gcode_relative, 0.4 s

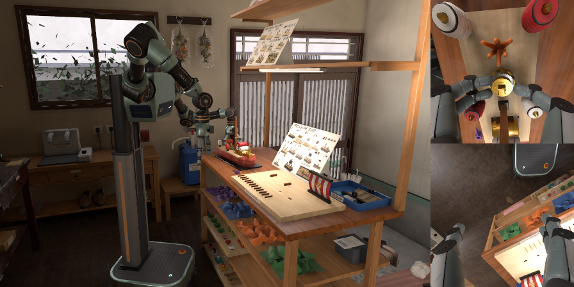R 411 -361 243, 0 0 -100, 0 100 0, 126, tips 0 -75 146, 12 74 147, -12 74 147. L 429 424 90, 0 0 -100, 87 49 0, 31, tips 0 25 129, 12 -23 130, -12 -23 131. Base. Camera 680 -1544 593, -18 96 -24, 98 18 -1

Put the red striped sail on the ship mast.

T2 G91 G1 X0.1 Y0.2 Z11.5 A0.0 B0.0 C0.0 S33.9
